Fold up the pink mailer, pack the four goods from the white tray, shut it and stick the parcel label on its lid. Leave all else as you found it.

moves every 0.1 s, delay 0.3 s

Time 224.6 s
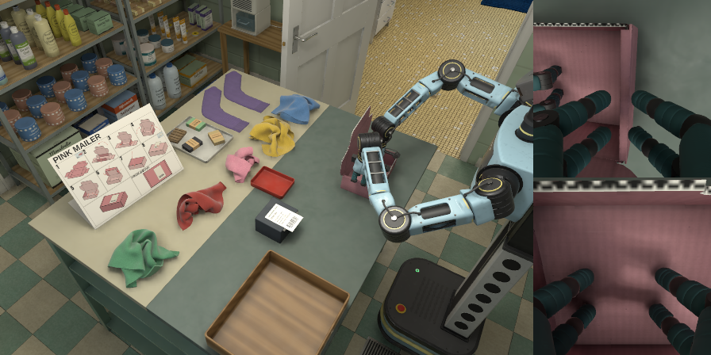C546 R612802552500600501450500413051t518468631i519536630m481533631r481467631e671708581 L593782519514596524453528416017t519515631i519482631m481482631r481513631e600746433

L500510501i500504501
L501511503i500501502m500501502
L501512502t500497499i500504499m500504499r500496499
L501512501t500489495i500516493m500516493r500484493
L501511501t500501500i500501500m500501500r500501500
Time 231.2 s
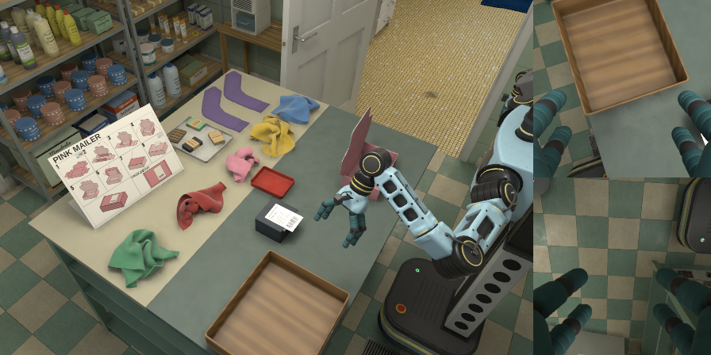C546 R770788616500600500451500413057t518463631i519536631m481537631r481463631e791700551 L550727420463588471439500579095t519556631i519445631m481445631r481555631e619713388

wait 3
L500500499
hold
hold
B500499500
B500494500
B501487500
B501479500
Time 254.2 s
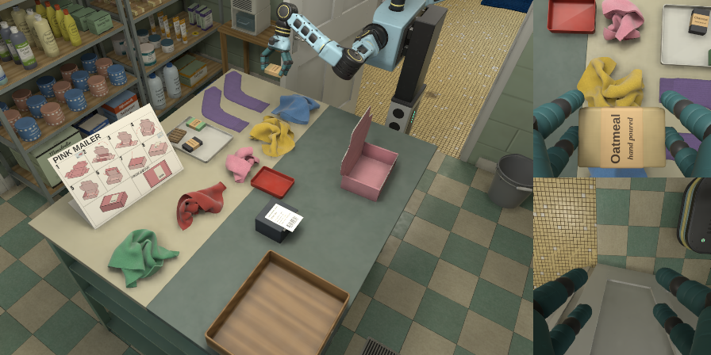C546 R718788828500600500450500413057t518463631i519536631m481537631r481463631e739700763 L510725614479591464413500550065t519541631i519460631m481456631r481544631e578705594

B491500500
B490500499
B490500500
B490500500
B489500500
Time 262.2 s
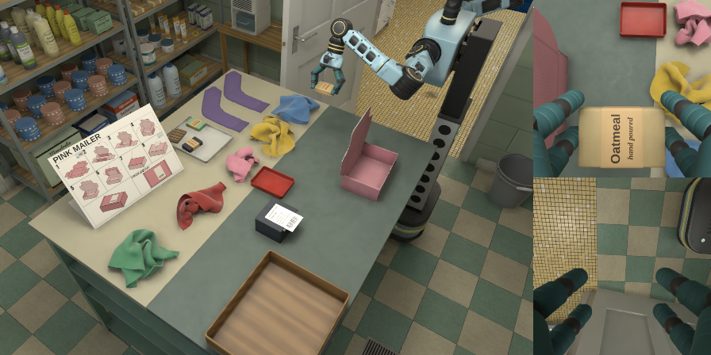C546 R766788798500600500450500413057t518463631i519536631m481537631r481463631e787700732 L558725583479591464413500550065t519541631i519460631m481456631r481544631e627705563

B490500500
B490500500
B490500500
B491500500
B493500500
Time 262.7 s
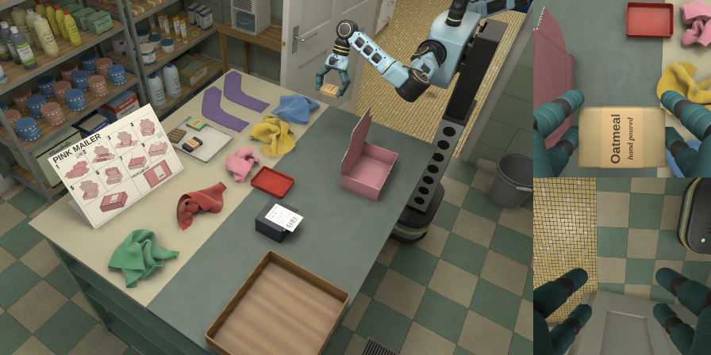C546 R771788795500600500450500413057t518463631i519536631m481537631r481463631e791700729 L563725580479591464413500550065t519541631i519460631m481456631r481544631e632705560

B494500500
B496500500
B498500500
hold
B499500500
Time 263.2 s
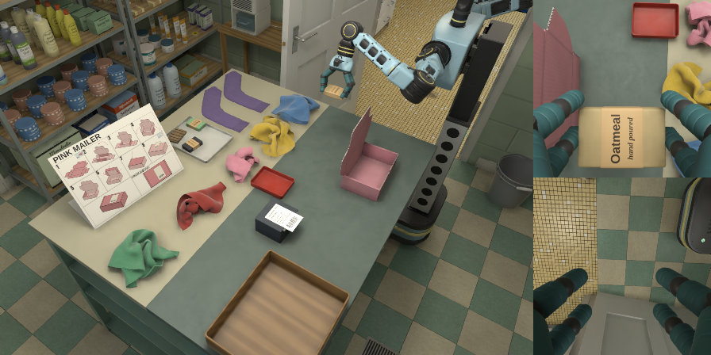C546 R774788793500600500450500413057t518463631i519536631m481537631r481463631e794700727 L566725578479591464413500550065t519541631i519460631m481456631r481544631e635705558

B498500500
B496500500
B495500500
B494500500
B494500500
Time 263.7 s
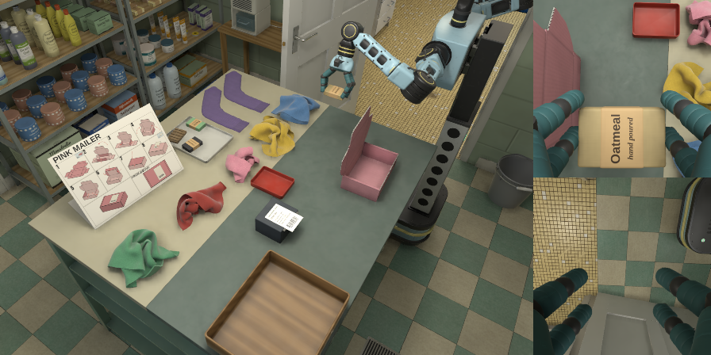C546 R774788792500600500450500413057t518463631i519536631m481537631r481463631e795700727 L567725578479591464413500550065t519541631i519460631m481456631r481544631e635705557

B492500501
B491500501
B490500500
B489500500
B488500500
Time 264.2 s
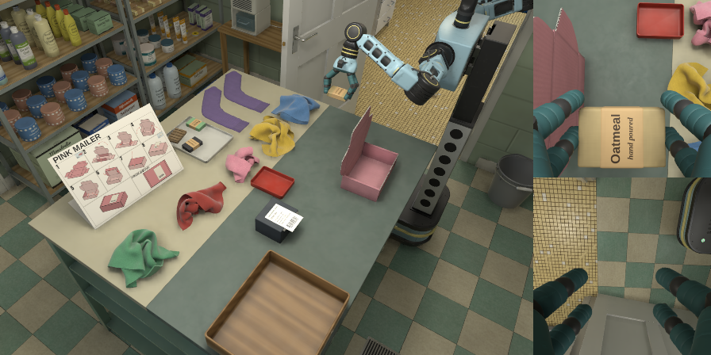C546 R778788790500600500450500413057t518463631i519536631m481537631r481463631e798700725 L570725575479591464413500550065t519541631i519460631m481456631r481544631e639705555

B487500500
B486500500
B485500500
B485500500
B484500500
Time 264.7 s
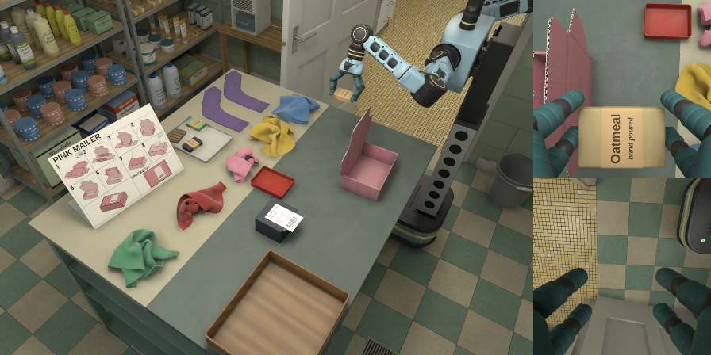C546 R783788787500600500450500413057t518463631i519536631m481537631r481463631e804700721 L575725572479591464413500550065t519541631i519460631m481456631r481544631e644705552

B484500500
B483500500
B483500500
B482500500
B482500500
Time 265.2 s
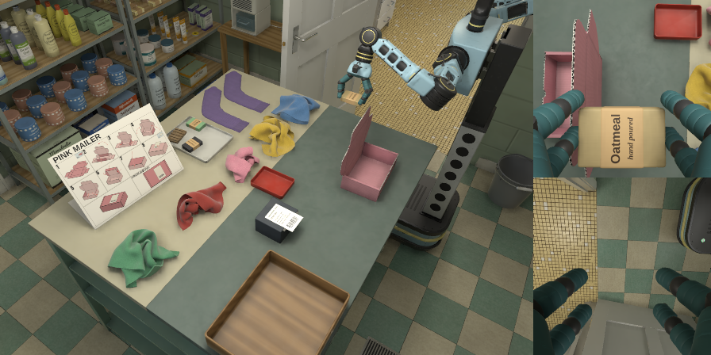C546 R790788782500600500450500413057t518463631i519536631m481537631r481463631e811700717 L583725567479591464413500550065t519541631i519460631m481456631r481544631e651705547

B482500500
B482500501
B482500501
B482500500
B482500500
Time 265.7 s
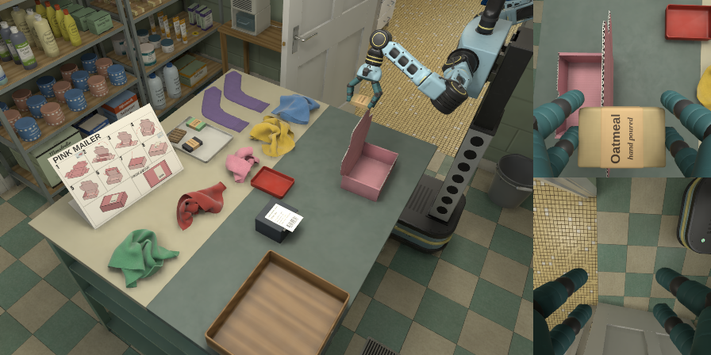C546 R798788777500600500450500413057t518463631i519536631m481537631r481463631e819700712 L591725562479591464413500550065t519541631i519460631m481456631r481544631e659705542

B482500500
B482500500
B483500500
B484500500
B484500500
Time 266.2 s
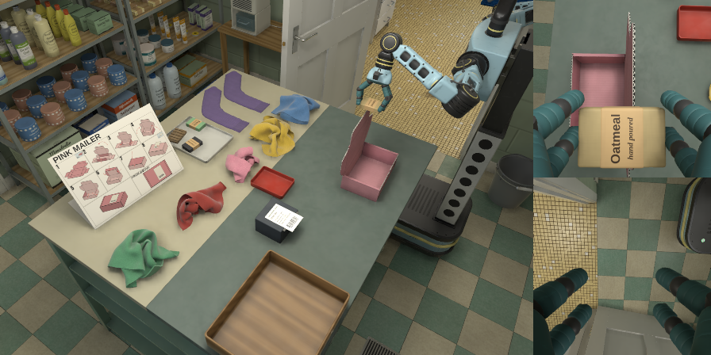C546 R806788772500600500451500413057t518463631i519536631m481537631r481463631e827700707 L599725557479591464413500550065t519541631i519460631m481456631r481544631e667705537

B485500500
B486500500
B486500500
B487500500
B488500500
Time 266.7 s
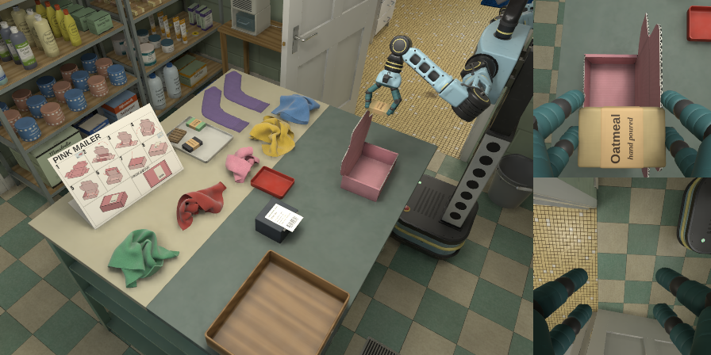C546 R813788768500600500451500413057t518463631i519536631m481537631r481463631e833700703 L606725552479591464413500550065t519541631i519460631m481456631r481544631e674705533

B489500500
B490500500
B491500500
B492500500
B493500501
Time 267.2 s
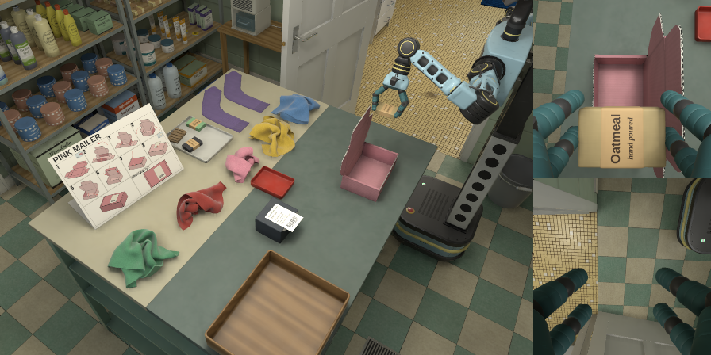C546 R818788765500600500451500413057t518463631i519536631m481537631r481463631e839700699 L611725549479591464413500550065t519541631i519460631m481456631r481544631e679705529

B495500501
B496500500
B497500499
hold
hold
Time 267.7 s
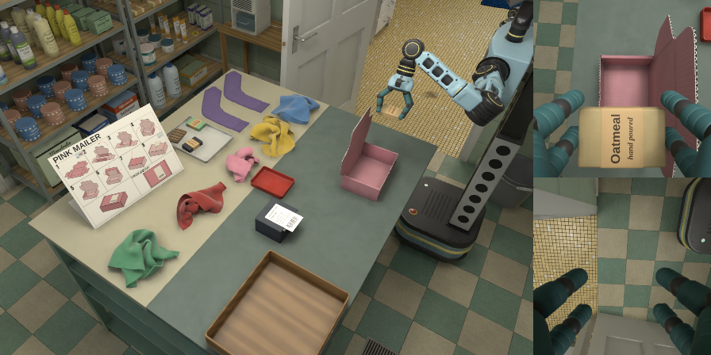C546 R821788763500600500451500413057t518463631i519536631m481537631r481463631e841700698 L614725547479591464413500549065t519541631i519460631m481456631r481544631e682705528

hold
L498515501e508492498
L497531501e515483497
L497548501e517480497
L497557501
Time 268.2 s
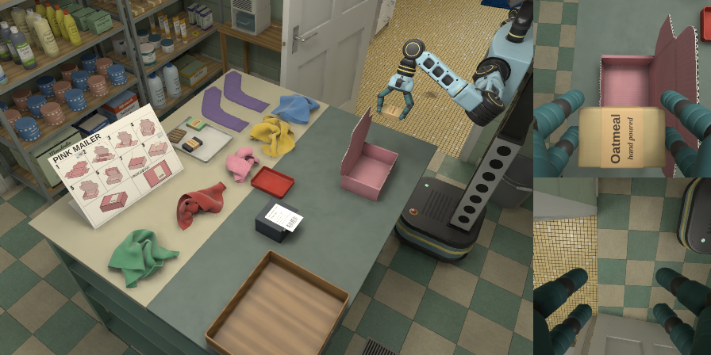C546 R821788763500600500451500413057t518463631i519536631m481537631r481463631e842700697 L614726547479591463413500549065t519541631i519460631m481456631r481544631e683705527

L496563501
L495566501
L495566501
L497566501
L498566502
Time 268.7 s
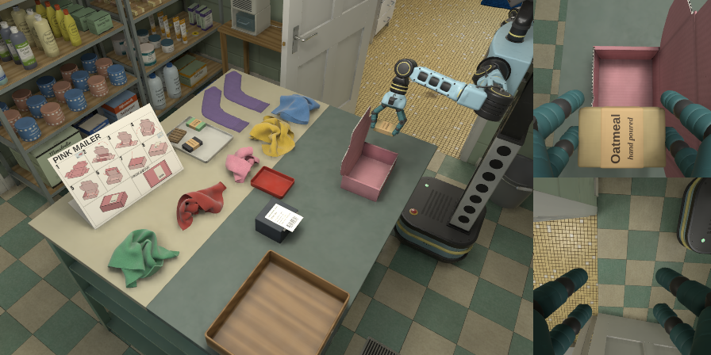C546 R821788763500600500451500413057t518463631i519536631m481537631r481463631e842700697 L612749548479591463413500549065t519541631i519460631m481456631r481544631e687700527

L499566502
L499566502
L499565501
L500558501
L500549501
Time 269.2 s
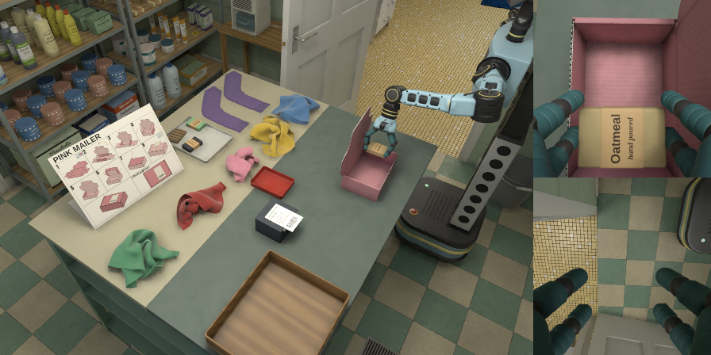C546 R821788763500600500451500413057t518463631i519536631m481537631r481463631e842700697 L610779548480591463413500549065t519541631i519460631m481456631r481544631e682704528

L501537501
L501527501
L501518501
L500511500
L500506500
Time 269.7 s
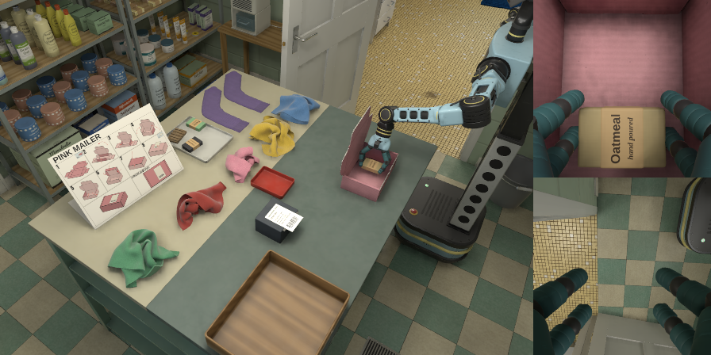C546 R821788763500600500451500413057t518463631i519536631m481537631r481463631e842700697 L610796548479591463413500549065t519541631i519460631m481456631r481544631e677711530

hold
hold
hold
hold
hold
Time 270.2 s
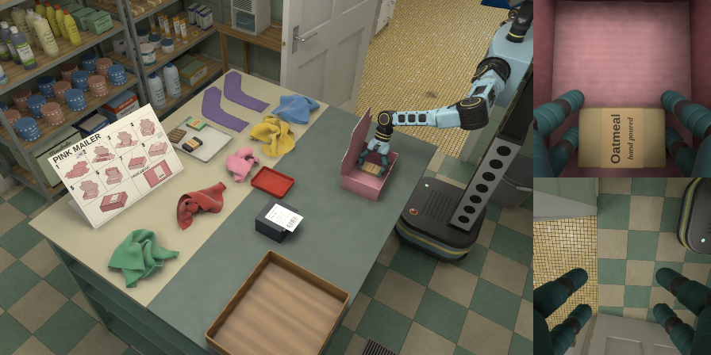C546 R821788763500600500451500413057t518463631i519536631m481537631r481463631e842700697 L610800548479591463413500549065t519541631i519460631m481456631r481544631e676712530

hold
L501499499
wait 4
Lt500510500i500489500m500535496r500465496
Lm500534496r500466496
Lm500532497r500468497
Lm500531497r500469497
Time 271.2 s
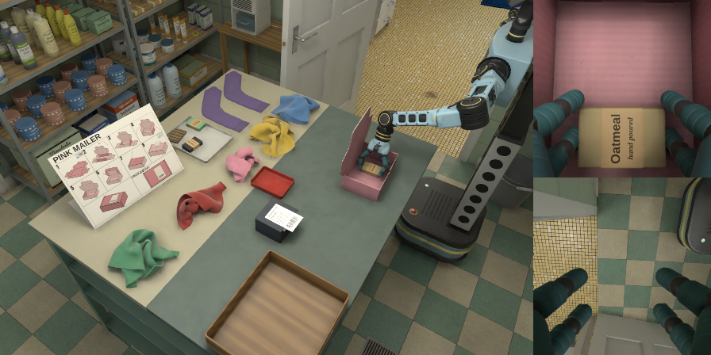C546 R821788763500600500451500413057t518463631i519536631m481537631r481463631e842700697 L610799548479591463413500549069t519543631i519458631m481456631r481544631e676712530

Lm500530497r500470497
Lm500529497r500471497
Lm500527497r500473497
Lm500526498r500474498
Lm500525498r500475498
Lm500523498r500476498
Lm500522498r500478498
Lm500521498r500479498
Lt500506500i500495500m500515500r500485500
Lm500512501r500487501
Lm500510501r500490501
Lm500508501r500492501
Lm500506501r500494501
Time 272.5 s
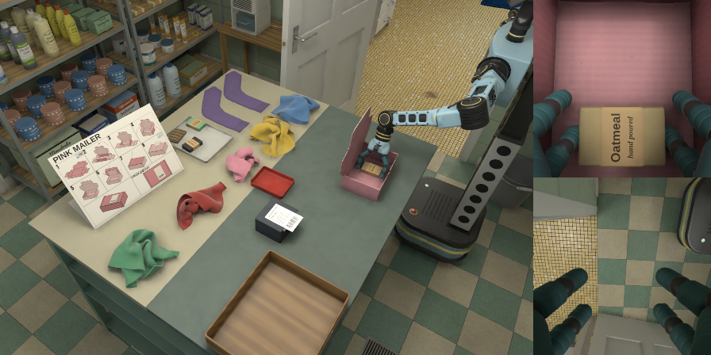C546 R821788763500600500451500413057t518463631i519536631m481537631r481463631e842700697 L610799548479591464413500549091t519554631i519447631m481456632r481545632e676712530

Lm500504501r500496501
Lm500502500r500498500
Lm500499500r500500499
Lm500498500r500502500
Lm500496500r500503500
Lm500494499r500505499
Lt500504500i500495500m500488499r500511499
L500498500m500489499r500511499
L500495500m500492499r500508499
L500491500m500497499r500504499
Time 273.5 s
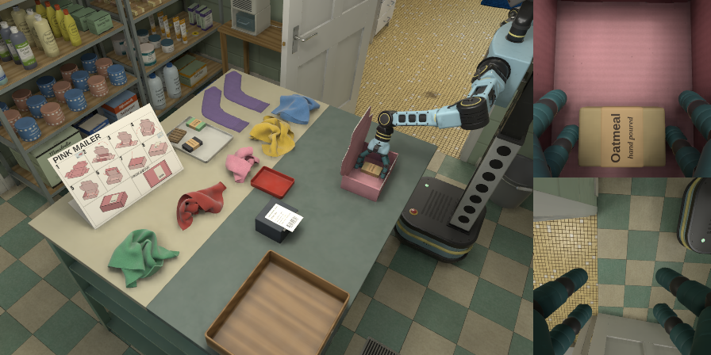C546 R821788763500600500451500413057t518463631i519536631m481537631r481463631e842700697 L610799548479591464413500549096t519556631i519444631m481450633r481550632e676712530

L501483500
L501472500
L501459500
L501448500e514484495
L501441500e515485495
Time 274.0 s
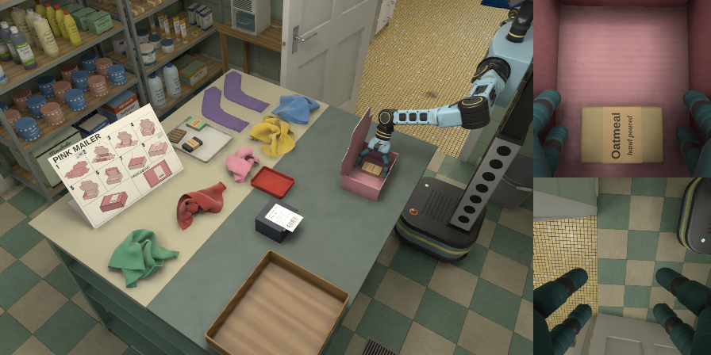C546 R821788763500600500451500413057t518463631i519536631m481537631r481463631e842700697 L610796548479591463413500549104t519560631i519440631m481440632r481560631e678710529

L500438500
L500438500
L499438500499501499500
L497438502500502499500
L496437503
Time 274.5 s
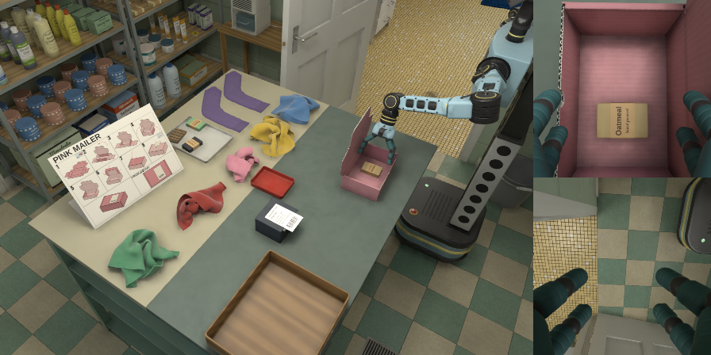C546 R821788763500600500451500413057t518463631i519536631m481537631r481463631e842700697 L610773548479591464413499550104t519560631i519440631m481440632r481560631e684703527

L494438505500502500500
L493438506
L492442506499502500500e482509507
L492448506e481505509
L493457505e484497510
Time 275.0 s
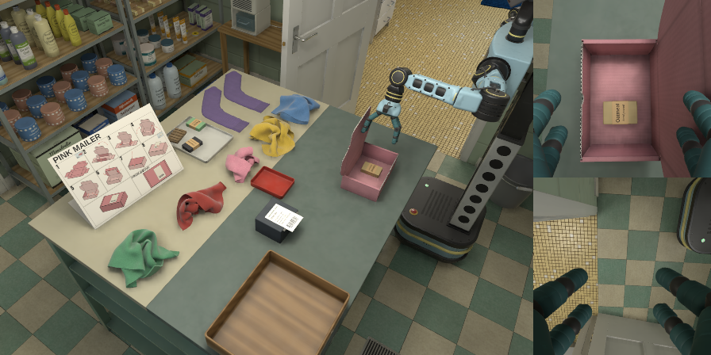C546 R821788763500600500451500413057t518463631i519536631m481537631r481463631e842700697 L609744549478591464415500552104t519560631i519440631m481440632r481560631e684702527

L494466504500501500500e490489509
L496476503e495487507
L498486502
hold
hold
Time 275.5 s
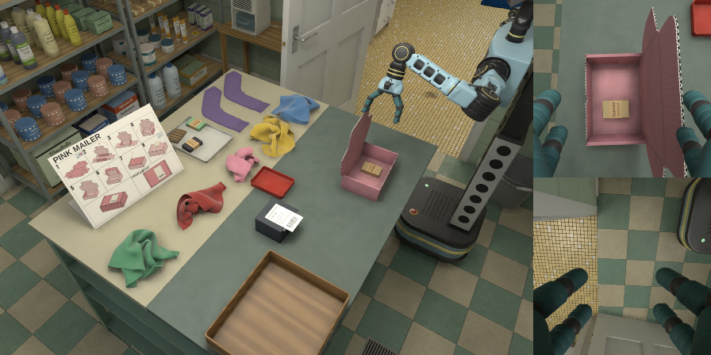C546 R821788763500600500451500413057t518463631i519536631m481537631r481463631e842700697 L606728551478591464415500553104t519560631i519440631m481440632r481560631e679701531

hold
hold
B504500500
B516500500
B530501500
B539501500
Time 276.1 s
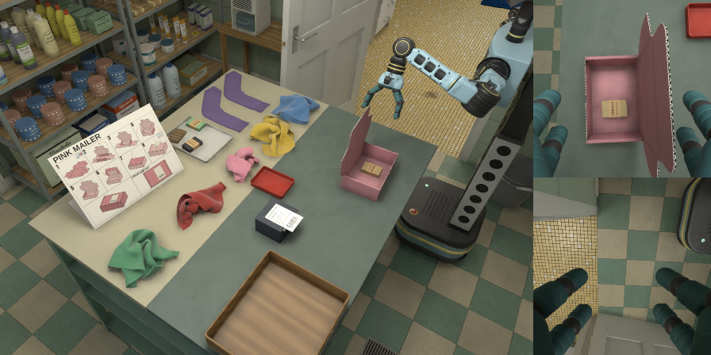C546 R821788763500600500451500413057t518463631i519536631m481537631r481463631e841700698 L606725552477591464416500554104t519560631i519440631m481440632r481560631e678700532

B537501499
B526501499
hold
hold
B500500500
